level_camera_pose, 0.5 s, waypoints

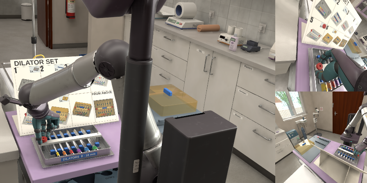R -285 617 1063, 0 100 0, 12 0 99, 34, tips 14 22 124, 23 71 125, 6 72 126, -10 40 63, -22 39 58. Base. Camera 679, 3 36 93, 100 -8 0
R429654516500600500512500599034t500500500i500500500m500500500r500500500l500500500 B500500500

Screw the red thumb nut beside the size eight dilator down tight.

R429653517500600500431500572034r500500503l500500501
